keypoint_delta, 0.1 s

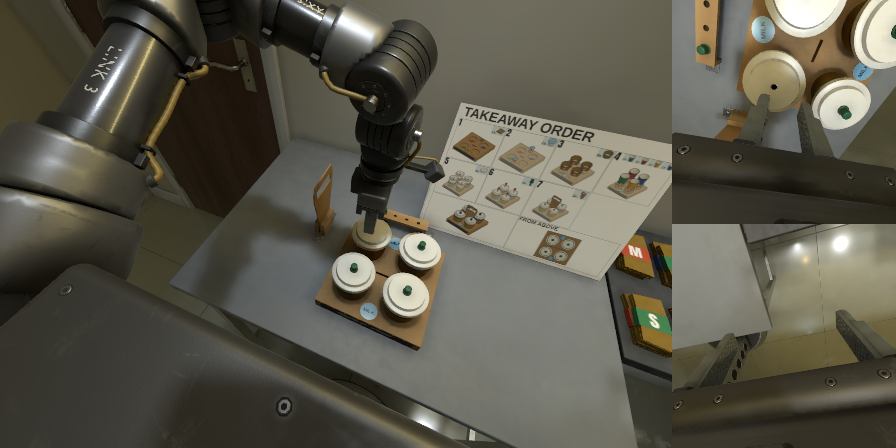R 578 319 -5, 0 100 0, 92 0 -39, 110. L 71 424 333, -1 100 -1, -31 -1 -95, 33. Base. Head 23 53. Camera 1380, 0 80 61, 100 0 0

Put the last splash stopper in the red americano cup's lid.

R500500500 L520506545500500501500500501 B500500500
